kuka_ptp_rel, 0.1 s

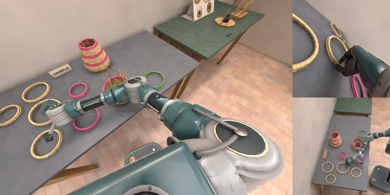R joints 64 -11 -92 79 12 -54 47, 494 354 19, 43 12 -90, 48 81 34, 0, tips 15 35 124, 16 56 125, 6 44 72, -10 40 64, -21 39 57. Torso joints 630. Base. Camera 116 -25 535, 47 -19 -86, -38 -93 0

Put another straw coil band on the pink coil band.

PTP_REL {A1 0.78, A2 0.13, A3 0.62, A4 0.75, A5 1.00, A6 -0.71, A7 -0.58}
GRIP(0.4)
SET_thumb({thumb_x -0.1, thumb_y -2.7, thumb_z 1.4})
SET_index({index_x 0.1, index_y 4.2, index_z 0.6})
SET_middle({middle_x 0.0, middle_y 0.1, middle_z -1.2})
SET_ring({ring_x 0.0, ring_y -0.1, ring_z -1.3})
SET_little({little_x -0.5, little_y 0.0, little_z -1.3})
